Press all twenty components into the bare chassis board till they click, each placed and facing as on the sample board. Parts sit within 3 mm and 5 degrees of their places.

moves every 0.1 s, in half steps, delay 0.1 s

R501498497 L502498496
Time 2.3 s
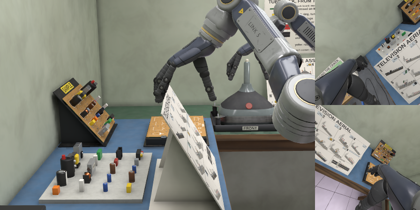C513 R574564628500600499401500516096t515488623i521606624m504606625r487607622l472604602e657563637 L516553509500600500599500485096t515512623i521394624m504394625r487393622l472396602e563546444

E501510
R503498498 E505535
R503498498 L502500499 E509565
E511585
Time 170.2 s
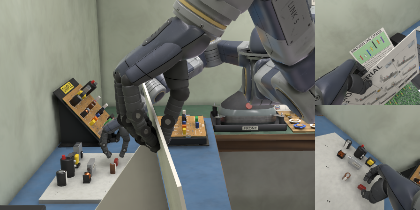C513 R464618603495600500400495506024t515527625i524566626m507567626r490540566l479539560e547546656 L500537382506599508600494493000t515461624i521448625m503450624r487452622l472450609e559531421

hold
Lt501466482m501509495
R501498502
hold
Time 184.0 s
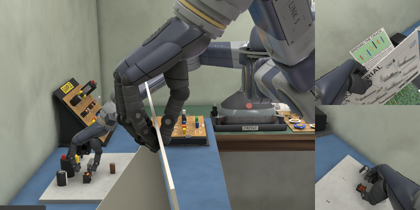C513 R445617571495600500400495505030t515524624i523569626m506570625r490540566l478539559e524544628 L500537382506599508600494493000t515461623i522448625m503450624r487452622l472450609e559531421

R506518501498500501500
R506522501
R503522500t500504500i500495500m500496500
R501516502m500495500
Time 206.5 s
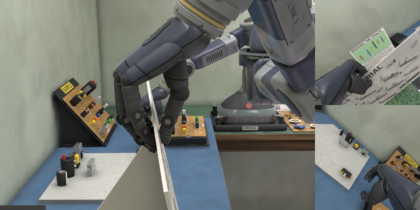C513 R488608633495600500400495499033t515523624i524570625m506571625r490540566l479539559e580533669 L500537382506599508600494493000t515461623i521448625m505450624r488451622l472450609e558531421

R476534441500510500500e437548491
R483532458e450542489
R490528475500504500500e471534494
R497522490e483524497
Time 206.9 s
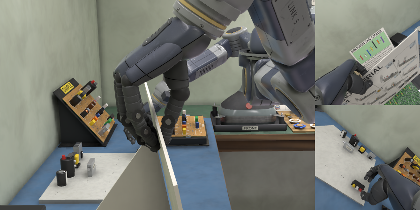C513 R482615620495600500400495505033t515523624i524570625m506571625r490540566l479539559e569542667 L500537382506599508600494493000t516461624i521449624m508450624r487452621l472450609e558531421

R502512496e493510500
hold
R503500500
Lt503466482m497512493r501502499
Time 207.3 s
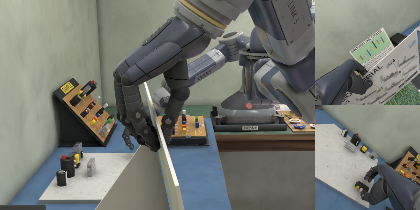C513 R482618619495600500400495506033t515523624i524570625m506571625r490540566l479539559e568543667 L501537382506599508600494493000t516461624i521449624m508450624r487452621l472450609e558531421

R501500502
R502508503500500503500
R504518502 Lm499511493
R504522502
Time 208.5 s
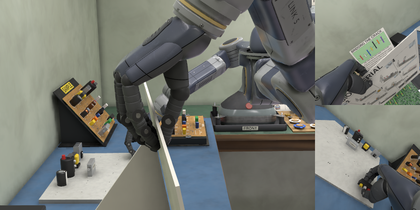C513 R482623620494600500400494505019t515529624i524564625m506562626r490540566l479539559e569548667 L501537382506599508600494493000t516461624i521448625m507450624r488452621l472450609e558531421

Ri500496501
Ri500495500
Rt500502499i500497499
R501496502t501511497i499495498m500496499r500500499l500500499
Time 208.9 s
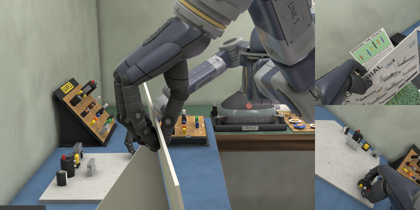C513 R482623620494600500400494505019t515527624i524561626m506563625r490540566l479539559e569548667 L500537382506599508600494493000t516461624i521448625m507450624r488452621l472450609e558531421

R504484502t502520494i498492497m499492497r500500497l501500497
R507466507t503525492i498488496m499489496
R516452526r500500497l501501497e523450508 Le497498500
R528444549t502523492i498487495r500500497l501500497e548434512
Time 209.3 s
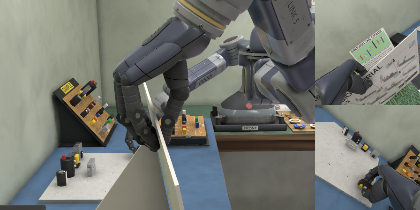C513 R483619621494600500400494505015t515531624i524561626m506561625r490540563l479539557e572542668 L500537382506599508600494493000t516461624i521448625m507450624r488452621l472450609e558531421

R543446575l500500498e574430511
R554450594r500500497l500500498e589430505 Lm499512492r500502500
R560458605e600444500
R562464608t503523492i498488496r500501497l500501498e605476496 Lm500511493
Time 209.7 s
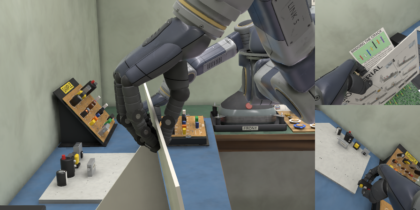C513 R492607638494600500400494506015t514530624i524560625m506561625r490540560l479539554e591528669 L501537382506599508600494493000t516461624i521448625m504450623r488452622l472450609e558531421

R562472611e602494491 Li498524486m501507496
R563476612e590510488 Lm502505497
R563480612r500501499l500501499
R564486611499498498500
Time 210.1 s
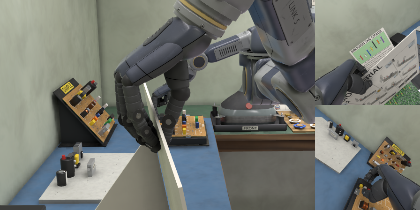C513 R506601662494600500400494506015t514530624i524560625m506561625r490541557l479540552e612531667 L501537382506599508600494493000t515461624i521448625m503450624r487452622l472450609e558531421

R565492613e557546487 Li498523487m502508496
R565496613t504523492m500489495r499501499l500501499e542538487
R565500613e532544490
R563506612e517540496 Li498524486m501510494
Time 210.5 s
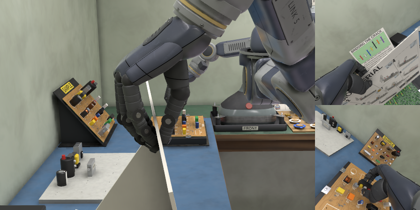C513 R520599687494600500400494506015t515530624i525560625m507561625r490542556l478542551e623541664 L501537382506599508600494493000t515461624i521448625m504450624r487451622l472450609e558531421

R560516609e502536499
R557522602e492534503 Lm499511493
R550530587e487534502 Li498523487m498514492
R540538570e482534503 Lt502466482m497515491
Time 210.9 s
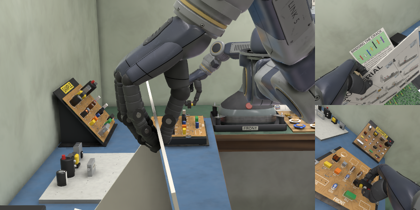C513 R533603710494600499400494505015t515530624i525560625m507561625r490542556l478542551e621549664 L501537382506599508600494493000t516461624i521449624m508450624r487452622l472450609e558531421

R528544549e481526504 Lm498513492
R518546532e483522504 Lt503466482m500509495
R510536515e490518503 Lm501507496
R505526504
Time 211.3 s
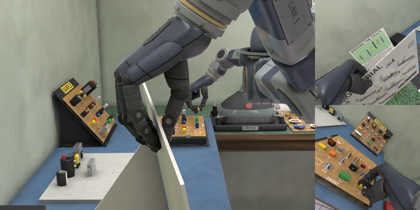C513 R538613720494600499400494505015t515530624i525560625m507561625r490542556l478542551e618555665 L501537382506599508600494493000t515461624i521448625m503451624r487452622l472450609e558531421

R503514500 Li498524486m502506497
Lm501509495
hold
Li498523487m500511493r501503498
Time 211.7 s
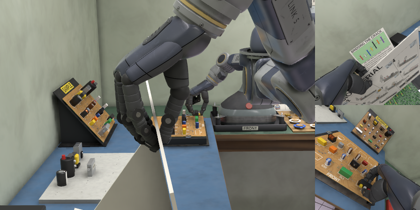C513 R538616720495600500400495505015t515530624i525560625m507561625r490542556l478542551e618556665 L501537382506599508600494493000t515461624i521448625m506450624r487451622l472450609e558531421

Lm499512492
hold
R501500502502502499500 Lm501508495r501505498
R501502502503506498500 Li498524486m501506497r501504498
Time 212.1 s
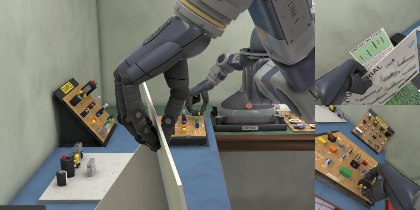C513 R538616720495600500400495506015t515530624i525560625m507561625r490542556l478542551e618555665 L501537382506599508600494493000t515461624i521448625m503450623r488452621l472450609e558531421

R500504500 Lm501507496
R503504500499502498500 Lm500509495r501503499
R501504502
R501506502500502500500 Li497523487r501504498
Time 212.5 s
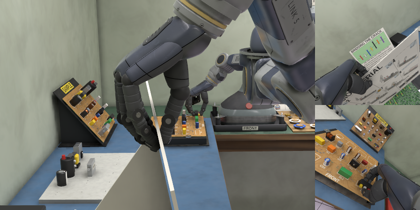C513 R538616720497600501400496508015t515530624i525560625m507561625r490542556l478542551e618555665 L501537382506599508600494493000t515461624i521448625m504450624r488452622l472450609e558531421

R502506499 Lm501508496r500504498
R503506500
R503506500
hold
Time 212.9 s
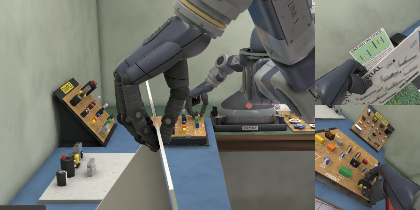C513 R538618720496600501400496509015t515530624i525560625m507561625r490542556l478542551e618556665 L501537382506599508600494493000t516461624i522448625m504450624r487452622l472450609e558531421

hold
R503508500
R503514500
R503518500
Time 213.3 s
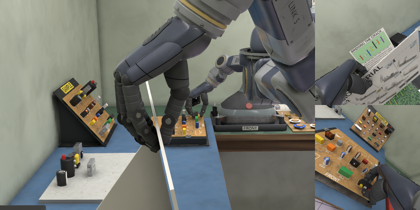C513 R538618720496600501400496509015t515530624i525560625m507561624r490542556l478542551e618557665 L501537382506599508600494493000t516461624i522448625m504450624r487452622l472450609e558531421

R503522500
R503524500
R503526500
hold
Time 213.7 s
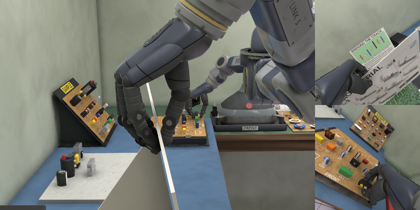C513 R538618720495600502401495509015t515530624i524560625m507560624r490542556l478542551e617557665 L501538381506599509600495493000t516461624i522448625m504450624r487452622l472450609e558531421

Rt502524491m499491497r500501500
hold
hold
R503514500
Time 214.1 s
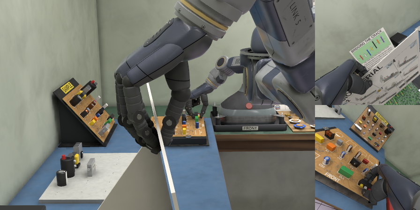C513 R538619720495600502401495509015t515530624i524560625m507560623r490543556l478542551e617558665 L501538381506599509600495493000t516461624i522448625m504450624r487452622l472450609e558531421

R503506500
R503502500
R503498500
R503496500
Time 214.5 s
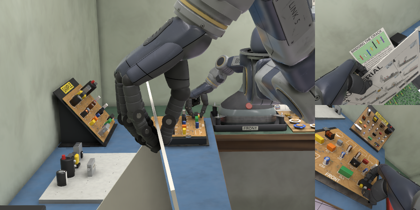C513 R538618720496600501400496509015t515530624i525560625m507561624r490543556l478542551e618557665 L501537382506599508600495493000t516461624i522448625m504450624r487452622l472450609e558531421

R503496500
R503496500
hold
R503496500
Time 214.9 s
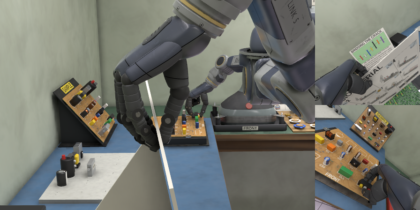C513 R538618720497600501400497509015t515530624i525560626m507561625r490543556l478542551e618557665 L500537382506599508600494493000t516461624i522448625m504450624r487452622l472450609e558531421

Rt502522492m499489495
Rt502517495i498490497m499492497
Rt501506499i499497499m500497499
R503498500t500499500i500501500m500501500
R503500500t500498500i500502500m500502500
Rt500497500i500503500m500503500
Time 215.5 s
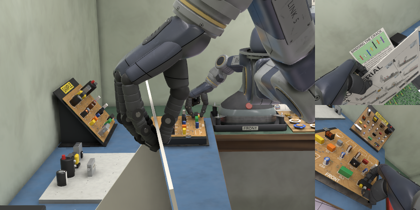C513 R538618720496600501400496509019t515528624i525562626m506563625r490543556l478542551e618557665 L501537382506599508600494493000t516461624i522448625m504450624r487452622l472450609e558531421

R503502500t500496500i500504500m500504500
Ri500506500m500504500r500498503l500498503
Rt500499500r500499503l500499503
Ri499502499r500498507l501498506
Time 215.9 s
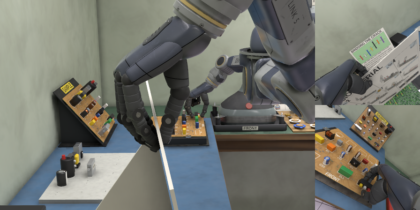C513 R538618720496600501400496509028t515525624i525568626m506567625r490542558l478541553e618557665 L501537382506599508600494493000t516461624i522448625m504450624r487452622l472450609e558531421

R502498499m500501500r500500504l501500504
R502484499r500500504l500500503e502482503
R499468496r500500502l500500502
R489452481r500500502
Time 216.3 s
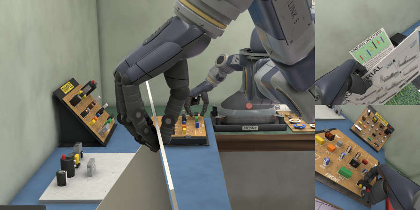C513 R538615720496600501400496509028t515525624i524568625m506568625r490541564l478540557e618554665 L501537382506599508600494493000t516461624i522448625m504450624r487452622l472450609e558531421

R475442459i500501500r500499502l501499502
R455444434t500506499i500498500m500497499r500499501l501499501
R441456414500498500500t500501500i500499500m500499500r500499501e507454500
R435468401t501507498i500497499m500497499r500500499e498454504
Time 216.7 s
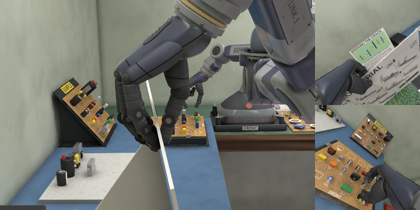C513 R528603706496600501400496508023t515528624i524567625m506567625r490540566l479539559e621545665 L501537382506599508600495493000t516461624i522448625m504450624r487452622l472450609e558531421

R431476397t500498501i500501501m500501501r500500501e485458506 Lr501505497
R430484395i500501501e474458509
R430490395r500500501e461456511
R430492395e449454511
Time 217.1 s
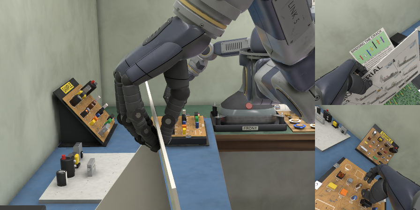C513 R513599683497600501400497508026t515527624i524568626m507567625r490540566l479539559e615536667 L501537382506599508600494493000t516461624i522448625m504450624r487452621l472450609e558531421

R429494396e436452511
R429498396500498503500e424450507
R430502395e419472506
R430502395e414498507 Lt502466482i497523487r502506497
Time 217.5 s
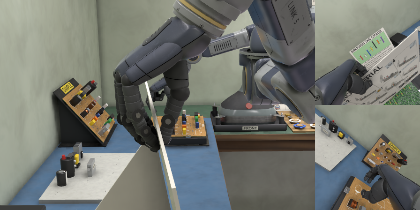C513 R496599660496600501400496507026t515526625i524568626m506567625r490540566l479539559e599526669 L500537382506599508600494493000t516461624i522448625m504450624r487452621l472450609e558531421

R431502397e407520504
R431504397e405532501
R430508398e395526491
R430510398e389514478 Lr501504498
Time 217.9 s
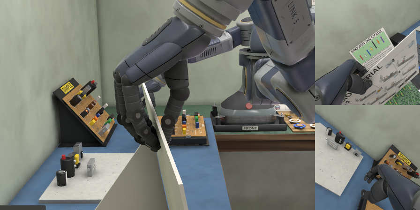C513 R480600637496600501400496507026t515526625i524568626m506567625r490540566l479539559e577531669 L500537382506599508600494493000t515461624i521448625m504450624r488453621l472450609e558531421

R431512397498500501500e389516468
R431512397e393518460
R430514398500500503500e396520451
R433518403e403524443
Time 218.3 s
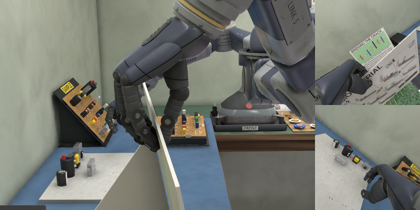C513 R464604613496600501400496507026t515526625i524568626m506567625r490540566l479539559e553535660 L500537382506599508600494493000t515461624i521448625m504450624r489452622l472450609e558531421

R438520406e412524438
R445520416500498503500e423524437
R453520430e439520442
R465520447
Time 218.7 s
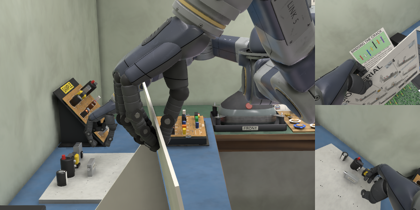C513 R451608595495600501400495506026t515526625i524568626m506567625r490540566l479539559e536540646 L500537382506599508600494493000t515461624i521448625m504450624r489452622l472450609e559531421

R474522460
R484520474
R492516486
R497508495
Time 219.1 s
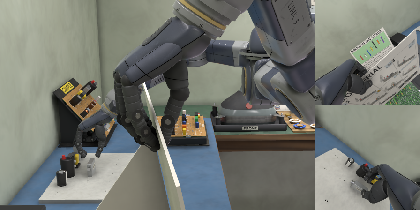C513 R446613588495600501400495506026t515526625i524568626m506567625r490540566l479539559e531544640 L500537382506599508600494493000t515461624i521448625m504450624r489452622l472450609e559531421

hold
R504500502
hold
hold
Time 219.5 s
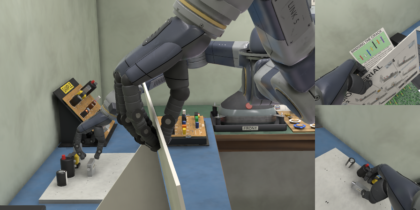C513 R446614588494600501400494506026t515526625i524568626m506567625r490540566l479539559e531544640 L501537382506599508600494493000t515461624i521448625m504450624r489452622l472450609e558531421

hold
hold
R503496500 Lt503466482r500503498
hold
